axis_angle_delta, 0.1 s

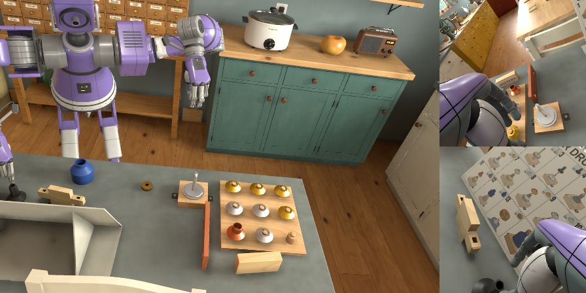R 483 -233 100, 0 0 -100, 97 25 0, 23, tips 15 20 124, 15 73 125, 6 43 74, -10 40 66. L 459 327 307, 0 0 -100, -100 -8 0, 28, tips 15 -25 125, 24 -68 125, 6 -68 126, -10 -40 66. Base. Camera 1355 16 888, -70 34 -62, 33 93 14

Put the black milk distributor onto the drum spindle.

right position: 0.4 -0.2 -2.5; rotation: 0.00 0.00 -1.00 0.5; gripper: 2.3; thumb: 0.0 0.0 0.0; index: 0.0 0.0 0.0; middle: 0.0 0.0 0.1; ring: 0.0 0.0 0.0
left gripper: 2.8; thumb: 0.0 0.0 0.0; index: 0.0 0.1 0.0; ring: 0.0 0.0 0.0
